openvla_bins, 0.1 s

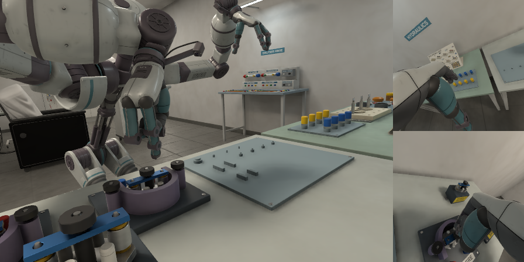R -82 35 446, 8 97 23, -25 24 -94, 0, tips 30 54 100, 26 60 154, 9 54 93. L 239 -371 1046, 8 97 23, -83 -6 55, 119, tips 22 14 152, 30 -130 154, 6 -130 154. Camera 241, -7 -97 -23

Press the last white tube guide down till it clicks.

124 129 130 130 152 133 0 128 128 128 128 128 128 128 128 128 128 128 128 128 128 128 255 128 128 128 128 128 128 128 128 128
